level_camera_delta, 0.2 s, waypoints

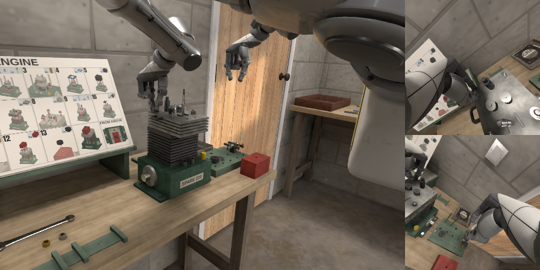R 117 70 929, -1 100 0, -73 0 69, 12, tips 15 31 134, 17 70 135, 7 47 80, -11 43 71. L -140 167 810, -1 100 -1, 73 0 -68, 0, tips 17 -40 133, 18 -58 135, 7 -47 75, -11 -44 67. Base. Camera 422, 2 29 96, 100 -6 0

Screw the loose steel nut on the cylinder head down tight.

R500500501500500500501t500499500i500500500m500500500r500500500 L501501499500553498500t500494498i502511496m500500498r500500497 B500500500
